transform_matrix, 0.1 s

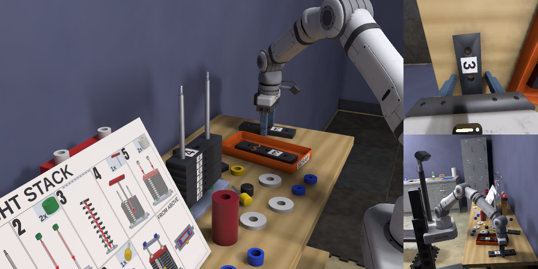R 415 -559 835, 0 0 -100, 21 98 -1, 68. Camera 347 801 1378, 19 -90 -39, -98 -21 0
matrix: -0.977 0.212 -0.003 0.415 0.212 0.977 -0.005 -0.559 0.002 -0.005 -1.000 0.835; gripper: 0.068

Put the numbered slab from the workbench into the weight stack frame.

gripper: 0.028
